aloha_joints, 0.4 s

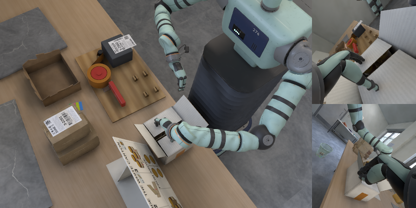R joints 26 42 -34 128 75 -55 3, 376 -29 154, 15 43 -89, 30 84 45, 0, tips 11 36 102, 19 41 105, 3 41 105. L joints 58 33 -39 76 110 -90 -26, 539 82 115, 0 0 -100, 0 100 0, 75, tips 13 5 105, 18 -83 105, 3 -83 105. Torso joints 238. Base. Camera 948 410 1282, -34 -34 -88, -80 59 8
[1.014, 0.575, -0.673, 1.320, 1.928, -1.571, -0.452, 0.93, 0.013, 0.005, 0.105, 0.018, -0.083, 0.105, 0.003, -0.083, 0.105, 0.459, 0.733, -0.600, 2.242, 1.311, -0.965, 0.044, 0.00, 0.011, 0.036, 0.102, 0.019, 0.041, 0.105, 0.003, 0.041, 0.105, 0.238, 0.000, 0.000, 0.000]

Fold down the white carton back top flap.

[1.010, 0.572, -0.674, 1.311, 1.926, -1.571, -0.459, 0.95, 0.014, 0.006, 0.104, 0.018, -0.083, 0.105, 0.003, -0.084, 0.106, 0.505, 0.581, -0.694, 2.207, 1.139, -1.059, 0.182, 0.00, 0.011, 0.037, 0.103, 0.019, 0.040, 0.105, 0.003, 0.041, 0.105, 0.238, 0.000, 0.000, 0.000]
